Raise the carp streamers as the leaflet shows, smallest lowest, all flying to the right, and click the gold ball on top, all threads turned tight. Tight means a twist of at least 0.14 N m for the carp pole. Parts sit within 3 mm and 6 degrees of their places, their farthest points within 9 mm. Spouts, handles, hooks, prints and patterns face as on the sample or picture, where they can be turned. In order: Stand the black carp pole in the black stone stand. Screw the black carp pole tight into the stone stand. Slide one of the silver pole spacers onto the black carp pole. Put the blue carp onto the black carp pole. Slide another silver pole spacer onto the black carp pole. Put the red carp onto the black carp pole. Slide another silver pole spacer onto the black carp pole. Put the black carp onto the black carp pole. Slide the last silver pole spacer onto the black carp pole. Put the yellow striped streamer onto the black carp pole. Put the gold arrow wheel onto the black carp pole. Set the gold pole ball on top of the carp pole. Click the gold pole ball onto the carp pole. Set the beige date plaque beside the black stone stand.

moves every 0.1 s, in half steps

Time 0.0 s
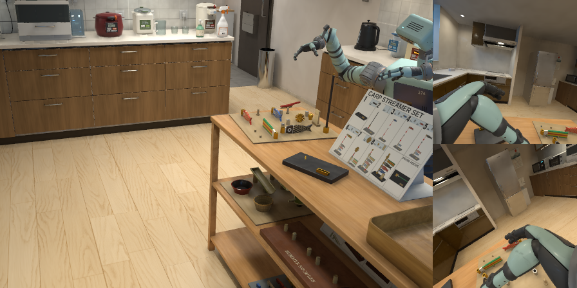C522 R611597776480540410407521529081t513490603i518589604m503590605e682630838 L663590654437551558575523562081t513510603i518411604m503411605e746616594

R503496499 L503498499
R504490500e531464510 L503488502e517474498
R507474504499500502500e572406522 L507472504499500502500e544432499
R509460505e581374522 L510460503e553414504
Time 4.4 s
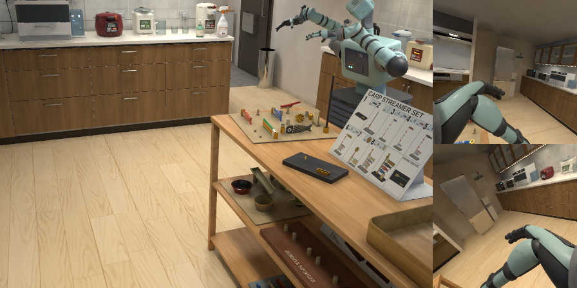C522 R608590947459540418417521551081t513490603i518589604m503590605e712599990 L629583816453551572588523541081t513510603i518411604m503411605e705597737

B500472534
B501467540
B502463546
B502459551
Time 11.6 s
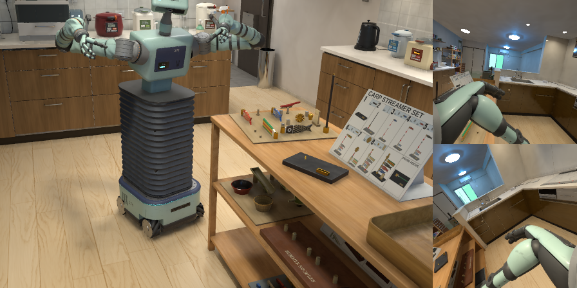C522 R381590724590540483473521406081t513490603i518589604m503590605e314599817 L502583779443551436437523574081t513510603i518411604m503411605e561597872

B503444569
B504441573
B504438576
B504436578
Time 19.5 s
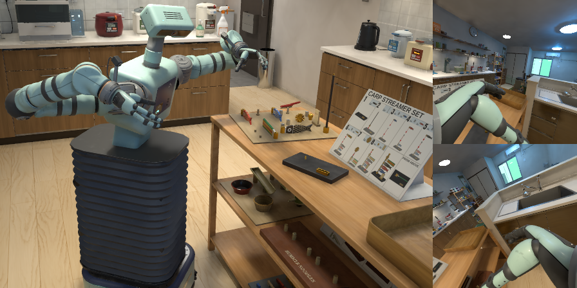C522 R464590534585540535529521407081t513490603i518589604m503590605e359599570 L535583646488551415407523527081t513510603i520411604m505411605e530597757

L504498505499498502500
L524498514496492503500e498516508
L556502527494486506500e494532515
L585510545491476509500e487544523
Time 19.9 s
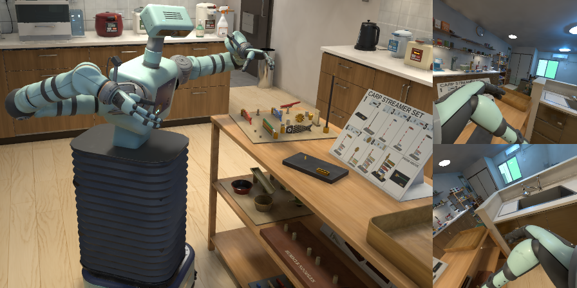C522 R464590534585539535529521407081t513490603i518589604m503590605e359599570 L544584650493548413404520519081t513510603i520411604m505411605e530600759

L612522567490468510500e479556534
L632538592492460514500e471564539
L642556620494452515500e461566545
L642576648498446515500e450566548
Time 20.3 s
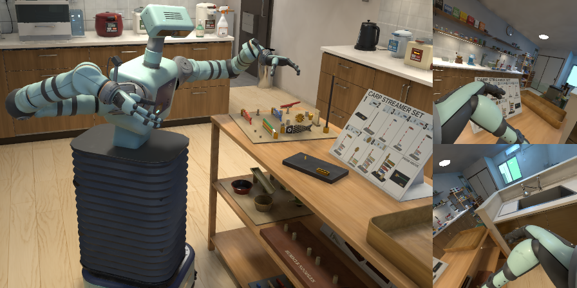C522 R464590534585540535529521407081t513490603i518589604m503590605e359599570 L570592668512544411401512492081t513510603i520411604m505411605e523613768

L634592675503442515500e442562550
L611602695506440517500e436552549
L586608703511442517500e433542547
L558602700515448515500e434530541
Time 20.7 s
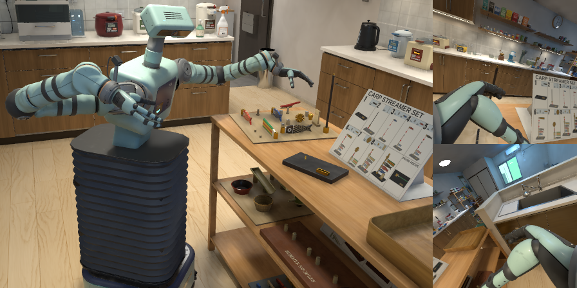C522 R464590535585540535529521407081t513490603i518589604m503590605e359599570 L598618715544552427414500449081t513510603i520411604m505411605e509624779

L534590686517454514500e439522535
L514574661517460511500e450514527
L502554625513468510500e462508520
L498532581510480508500
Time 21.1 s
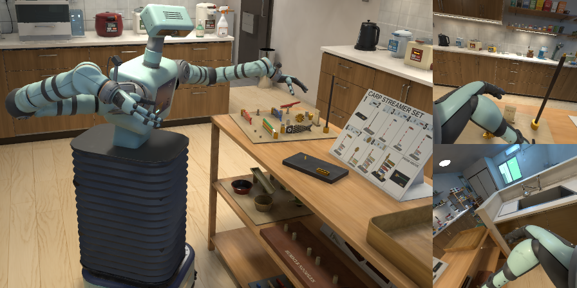C522 R464590535585540535529521406081t513490603i518589604m503590605e359599570 L601633747555563445430499428081t513510603i520411604m505411605e497628785

L496514539505490503500
hold
hold
hold
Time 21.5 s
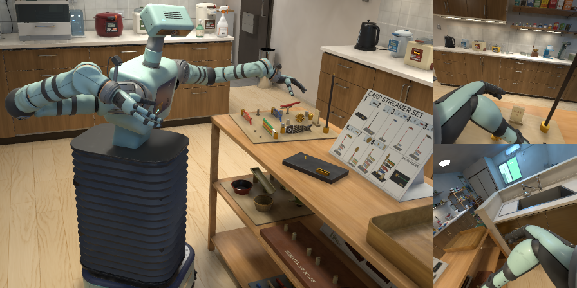C522 R464590535585540535529521407081t513490603i518589604m503590605e359599570 L601634750556564448432500426081t513510603i520411604m505411605e495628786

hold
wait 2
L497494501
L497492501
hold
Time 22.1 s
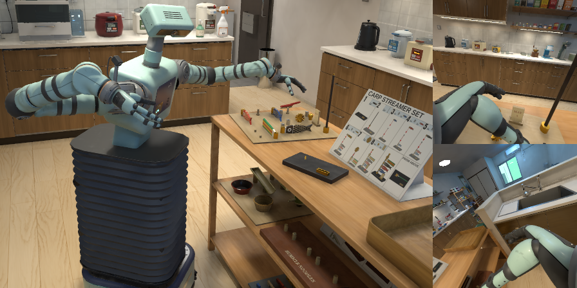C522 R464590535585540535529521406081t513490603i518589604m503590605e359599570 L601634751556564448432500426081t513510603i520411604m505411605e495627786

hold
hold
L503500495503500504500t500495501i500508501m500506500
L510502490506498506500t500489501i500514501m500511500
L524506481510498510500t500488501i500513501m500512500
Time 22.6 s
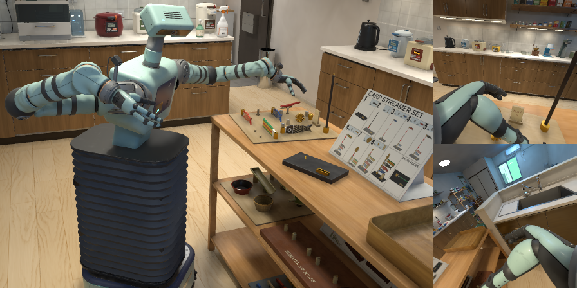C522 R464590535585540535529521406081t513490603i518589604m503590605e359599570 L602634749555566450433500426075t513505604i520419606m505416605e498627785

L535510474514498517500t500488500i500511500m500512500
L546512466519496520500t500489500i500511500m500512500
L552514460521494523500t500488500i500510500m500512500
L554516457521494523500t500488500i500510500m500512500
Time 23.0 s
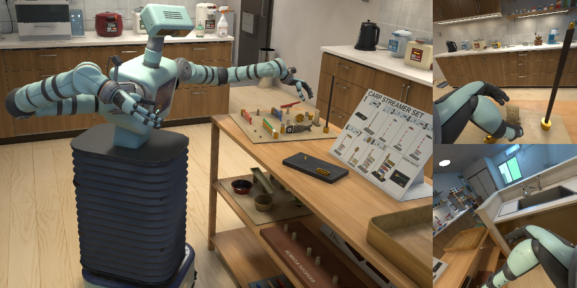C522 R464590535585540535529521406081t513490603i518589604m503590605e359599570 L612638743545580461435499424046t513491605i520433606m505431605e513625775

L554518457521496523500t500490500i500505500m500505500
L546520462520498522500t500497500i500504500m500505500
L536520468515500518500t500497500
L522514478512502511500t500493499i500506499m500505499
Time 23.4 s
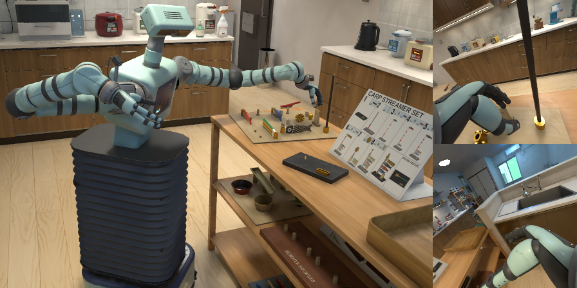C522 R464590534585540535529521406081t513490603i518589604m503590605e359599571 L623644734531591473436499423031t513483605i520440606m505439605e527624758

L511508488508500507500t500499500i500501500m500501500
L505502496t499500500
L500500500500500500500t500502500
hold
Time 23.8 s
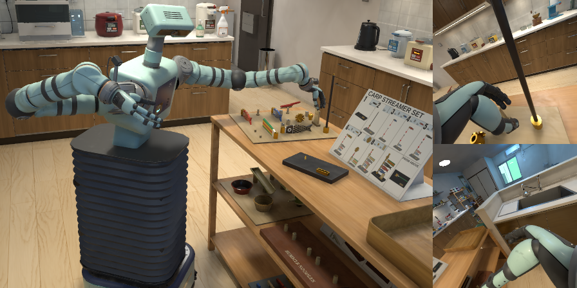C522 R464590535585540535529521406081t513490603i518589604m503590605e359599571 L624645733528593476436500423027t512481604i520441606m505440605e530623754

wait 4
L499498502
hold
hold
hold
L502502497
L510510490
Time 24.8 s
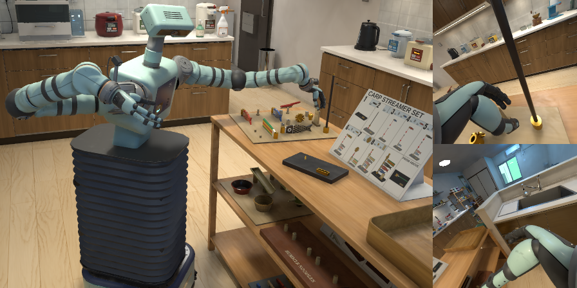C522 R464590535585540535529521406081t513490603i518589604m503590605e359599571 L625646732528593476436500423028t513481604i520441606m505440605e530623753

L520520481
L525526475
L522524478
L516518484
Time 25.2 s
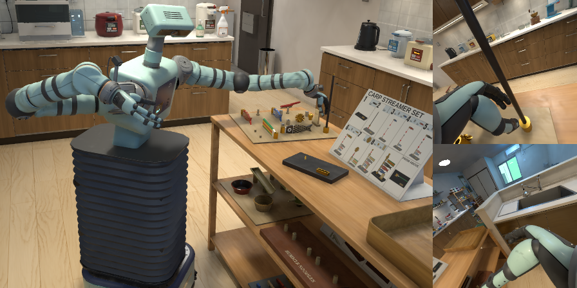C522 R464590534585540535529521406081t513490603i518589604m503590605e359599571 L630652728528593476436500423028t513481604i520441606m505440605e533624746

L511512488
L508506490
L503502495
hold
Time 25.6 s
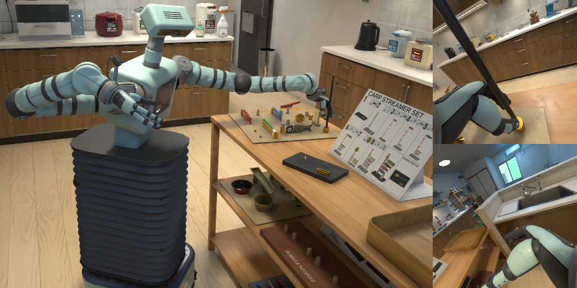C522 R464590535585540535529521406081t513490603i518589604m503590605e359599571 L632654725528593476436500423028t513481604i520441606m505440605e534624743

hold
L497498501500500500500t500497500i500504500m500503500
Lt500495500i500506500m500505500
L499496502i500506500m500505500
Lt500496500i500506500m500505500
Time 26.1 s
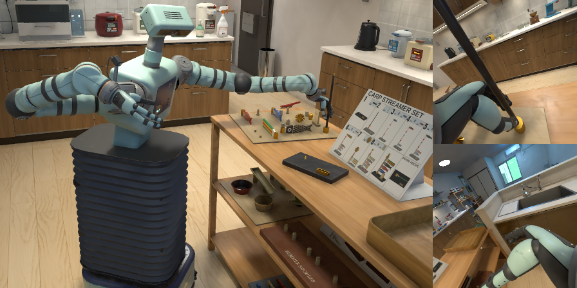C522 R464590535585540535529521406081t513490603i518589604m503590605e359599571 L632654725528593476436500423021t513478604i520445606m505444605e534624742

Lt500496500i500506500m500505500
Li500507500m500505500
Lt500496500i500507499m500505500
Lt500496500i500507499m500505500
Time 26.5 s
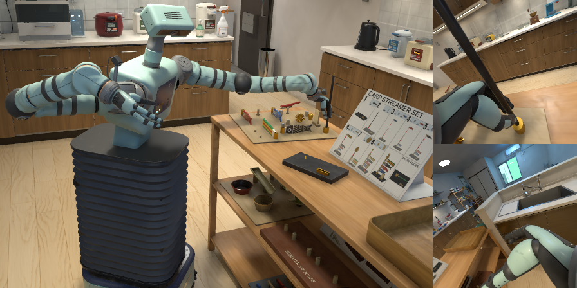C522 R464590535585540535529521406081t513490603i518589604m503590605e359599571 L632654725528593476436500423009t513473604i520453606m505450605e534624742

Lt500496500m500505500
Lt500501500i500501500m500506500
Lt500498499i499502499m500501499
Lt500493498i499504499m500502498
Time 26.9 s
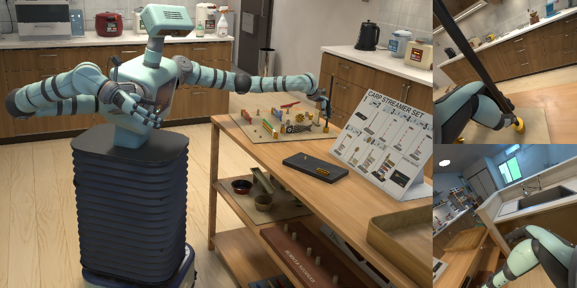C522 R464590535585540535529521406081t513490603i518589604m503590605e359599571 L632654726528593476436500423005t513473605i520456605m505455606e534624742

L497498501t501489497i499504498m500502498
hold
Li499505498m500504498
Lt501492498
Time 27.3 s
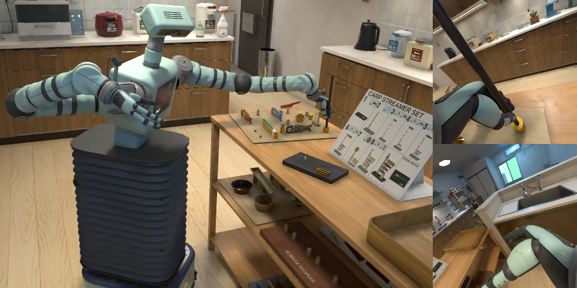C522 R464590535585540535529521407081t513490603i518589604m503590605e359599571 L632654725528593476436500423003t513470604i520456605m506454605e534624743

hold
L497494501
L497488501
L497478501
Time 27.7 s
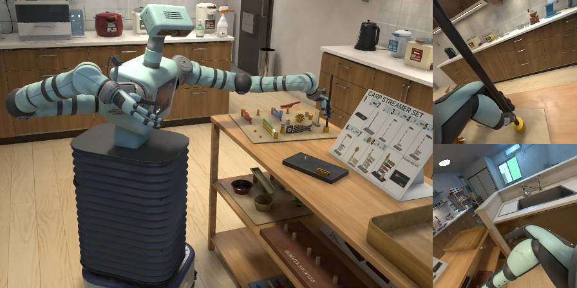C522 R464590535585540535529521406081t513490603i518589604m503590605e359599571 L632653725528593476436500423002t513470604i521457605m506454605e534624743

L497464501
L497456501
L497462501
L497472501t502490497m499506498
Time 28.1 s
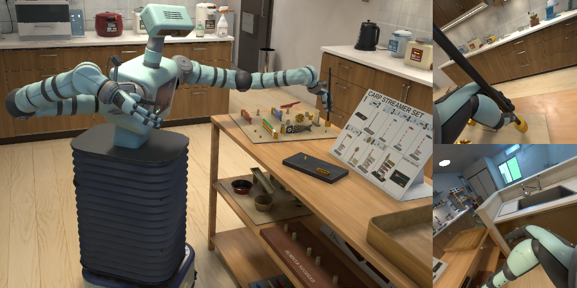C522 R464590535585540535529521406081t513490603i518589604m503590605e359599571 L632645725528593476436500423002t513470604i521457605m506454605e535621742

Lt502489496i498505498m499506497
L499494502
Lt501489496
hold
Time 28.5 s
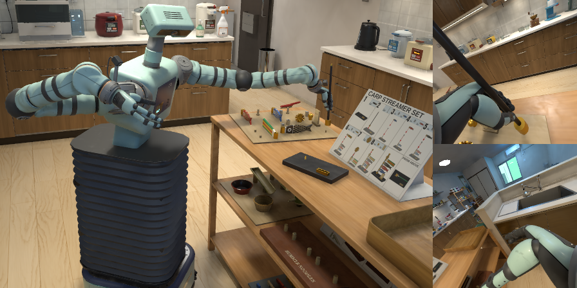C522 R464590535585540535529521406081t513490603i518589604m503590605e359599571 L633645726528593476436500423001t513470604i520457605m505454605e535620742

L496496500
L491496491500504500500
L488496477500508500500
L477496455498516499500
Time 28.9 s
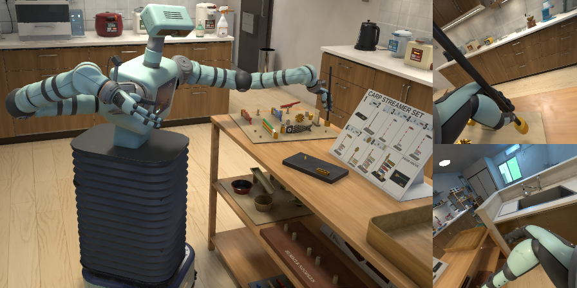C522 R464590535585540535529521406081t513490603i518589604m503590605e359599571 L631645723527593476433500425001t513470604i520457605m505454605e535621743

L468494434498524499500
L459494418500530500500e494516506
L454494406500534500500e496512503
L450492401500538500500
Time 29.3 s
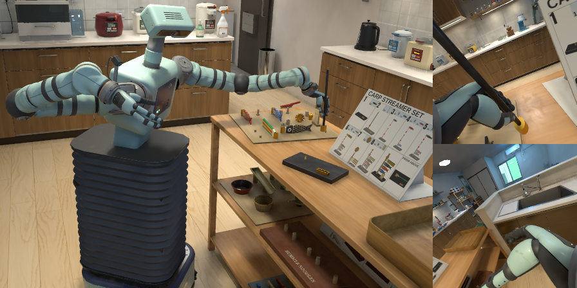C522 R464590535585540535529521406081t513490603i518589604m503590605e359599571 L622644703521593470417501444001t513470604i520457605m505454605e534625744

L450490401502538501500
L449490403504538500500
L449488403504538500500
L448488400504540500500
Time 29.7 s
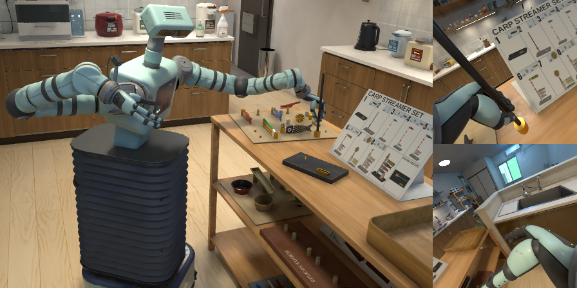C522 R464590534585540535529521406081t513490603i518589604m503590605e359599571 L611643681512594468405502470001t513470604i520457605m505454605e534627740

L447490402507538499500
L449490403508536498500
L450490404507536499500
L455492413505532498500
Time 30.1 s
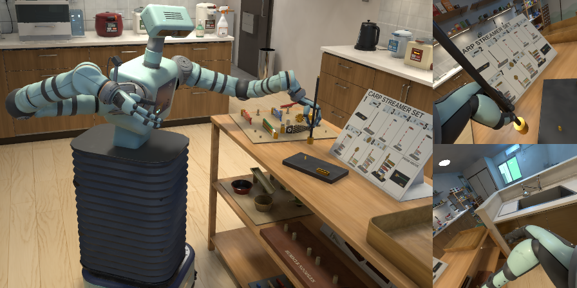C522 R464590534585540535529521406081t513490603i518589604m503590605e359599571 L600641659505596472400504497001t513470604i520457605m505454605e536628731

L460492428504526497500
L473492450503518499500
L484494471501512498500
L491496488
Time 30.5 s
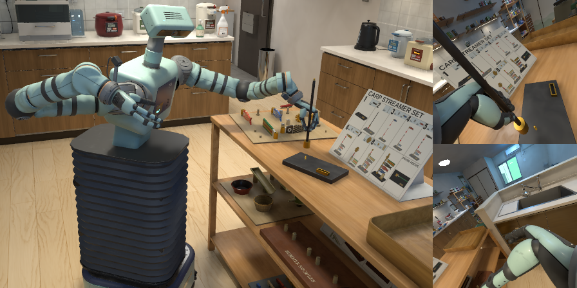C522 R464590534585540535529521407081t513490603i518589604m503590605e359599571 L595641648503596473401506510001t513470604i520457605m505454605e537628725

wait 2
L500496504500500500500
L499498502
L496504491
L495512481
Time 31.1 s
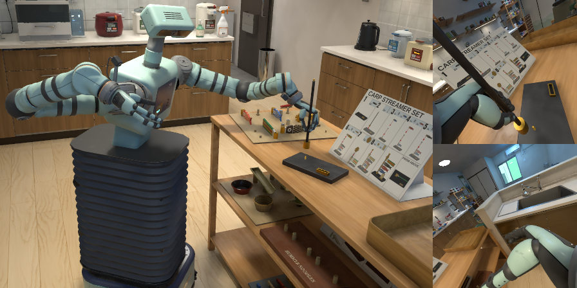C522 R464590534585540535529521407081t513490603i518589604m503590605e359599571 L594642648503596473401506510001t513470604i520457605m505454605e537628724

L496520479
L496522482
L497520489
L498518499
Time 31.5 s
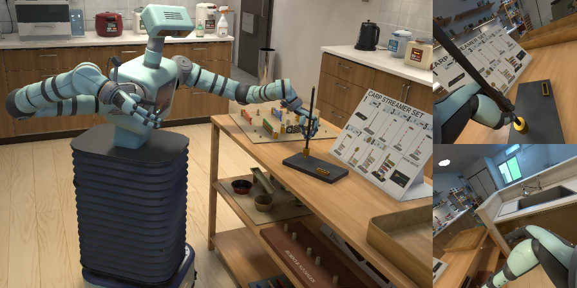C522 R464590534585540535529521407081t513490603i518589604m503590605e359599571 L594647643503596474401506510001t513470604i520457605m505454605e537630720

L498516503
L498512503
hold
hold
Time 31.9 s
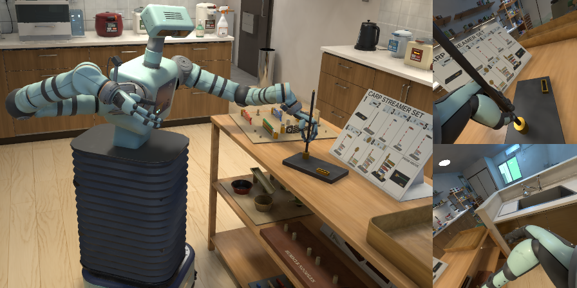C522 R464590534585540535529521407081t513490603i518589604m503590605e359599571 L594650643503596473401506510003t513470604i520456606m506454605e536632721

hold
Lt500495498i499503499m500504498
Lt500501500i500501500m500501500
Li500499500m500499500
L497498501t500501500i500498500m500498500
Lt500502500i500498500m500497500
Lt500503500i500497500m500497500
Lt500508500i500487499m500490499
Lt500512500i500484499m500487499
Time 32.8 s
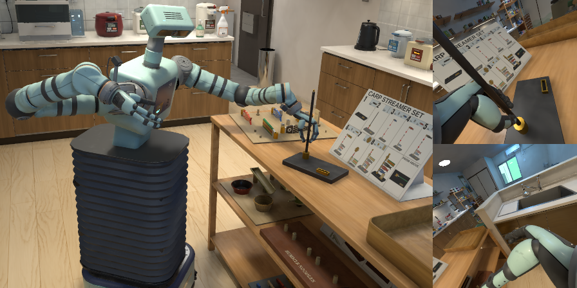C522 R464590534585540535529521407081t513490603i518589604m503590605e359599571 L594650643503596473401506510017t513476604i521448605m505446605e536632721

Lt500509500i500487500m500490500
hold
Lt500501500
hold
L498498503500498500500t500499500i499501500m500501500
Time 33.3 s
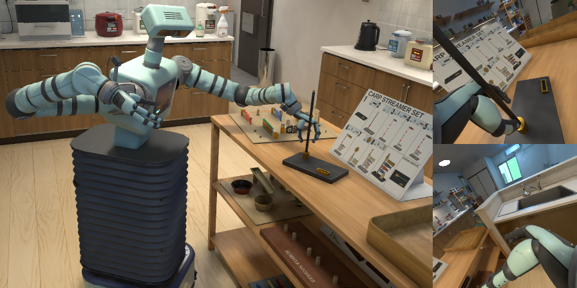C522 R464590534585540535529521407081t513490603i518589604m503590605e359599571 L594650643503596473401506510032t513483604i521439605m505438605e536632721

L498500503497492501500
L498506503493484501500
L498510503490476501500
L498514503490470501500e495512493
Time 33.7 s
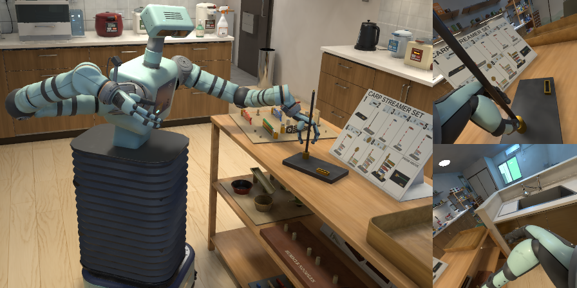C522 R464590534585540535529521407081t513490603i518589604m503590605e359599571 L594652643505595469400505498030t513482604i520440605m505439605e535634720

L496514503488466500500
L495516504487466499500
L495516504488466498500
L496516503488466498500
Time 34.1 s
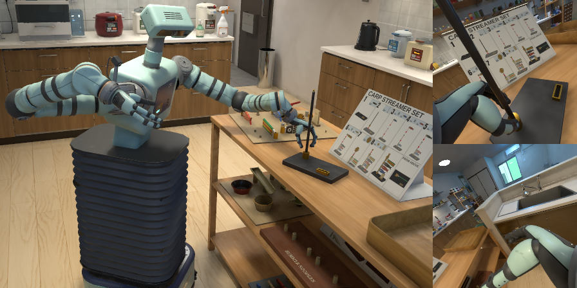C522 R464590534585540535529521407081t513490603i518589604m503590605e359599571 L594656643513592463403503475030t513482604i520440605m505439605e533638718

L496516503488466498500
L495516504489466496500
L496516503489466496500
L496516503489466496500
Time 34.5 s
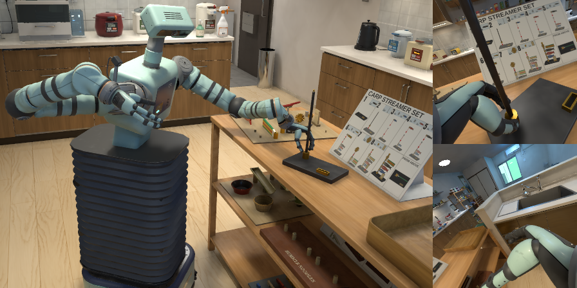C522 R464590534585540535529521407081t513490603i518589604m503590605e359599571 L594660644527588460415502448030t513482604i520440605m505439605e530644714

L496516503490466494500e487516474
L496516503490466492500e487514474
L495516502490466492500e481520469
L495512502490472492500e477524467
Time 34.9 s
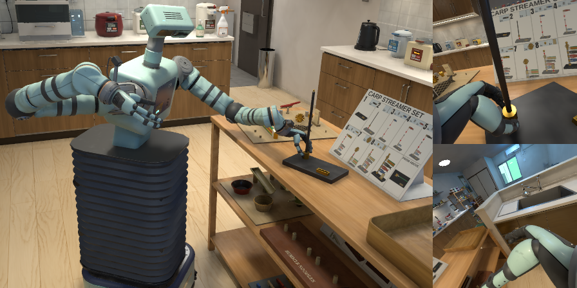C522 R464590534585540535529521407081t513490603i518589604m503590605e359599571 L593664644541583462431501427030t513482604i520440605m505439605e526648708

L497508501494480494500e481518473
L498504503497490496500e487510482
L498500503
L499496502500498500500
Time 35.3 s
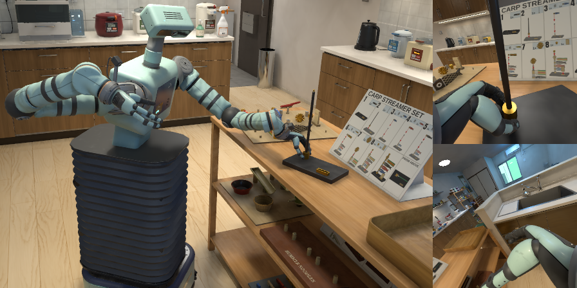C522 R464590534585540535529521407081t513490603i518589604m503590605e359599571 L593666644547580463438500421030t513482604i520440605m505439605e523651704

L499496502
hold
Lt500496500i500505500m500505500
hold
